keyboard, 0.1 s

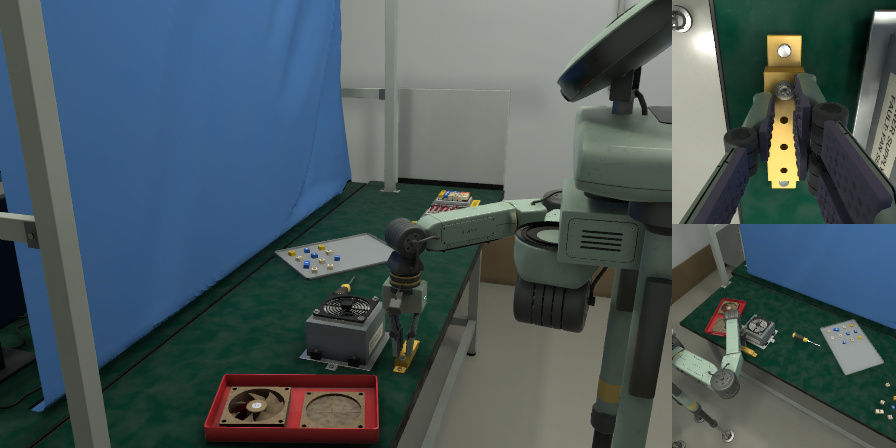R 133 669 1183, 0 100 0, -94 0 35, 12. Base. Camera 712, -1 31 95, 100 2 0

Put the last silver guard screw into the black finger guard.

> f4
